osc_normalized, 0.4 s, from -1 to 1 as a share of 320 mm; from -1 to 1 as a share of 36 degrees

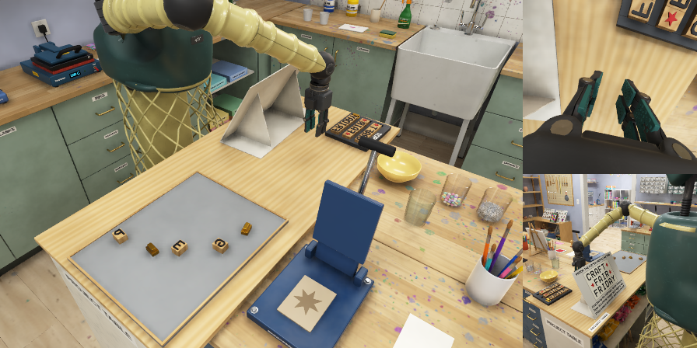R 706 80 89, 1 0 -100, 100 -3 1, 35. Base. Camera 1296 -905 770, -51 60 -62, 76 65 0

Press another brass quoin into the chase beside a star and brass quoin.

[-0.024, -0.392, 0.001, 0.004, 0.001, -0.021, 0.37, 0.000, 0.000, 0.000]
